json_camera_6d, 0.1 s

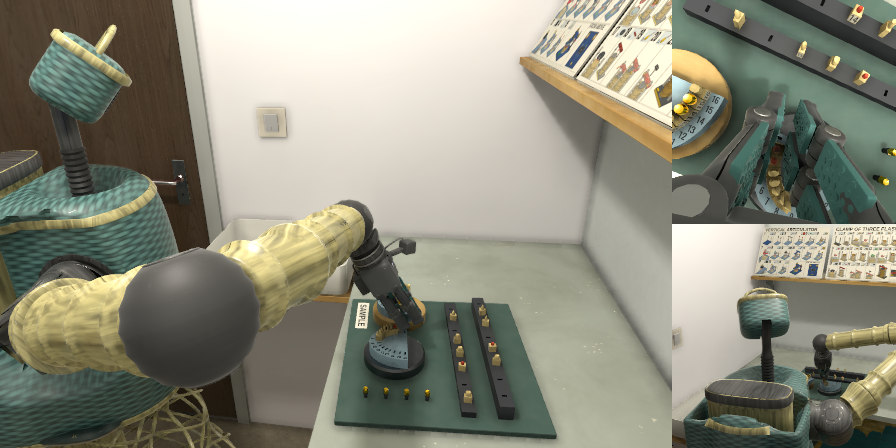R 140 179 953, 51 78 37, 3 41 -91, 12. Base. Camera 646, -4 -91 -40
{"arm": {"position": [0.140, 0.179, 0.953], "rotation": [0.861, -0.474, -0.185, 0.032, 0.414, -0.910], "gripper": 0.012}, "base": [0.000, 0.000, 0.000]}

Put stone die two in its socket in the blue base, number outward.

{"arm": {"position": [0.140, 0.187, 0.956], "rotation": [0.863, -0.469, -0.187, 0.032, 0.421, -0.907], "gripper": 0.000}, "base": [0.000, 0.000, 0.000]}
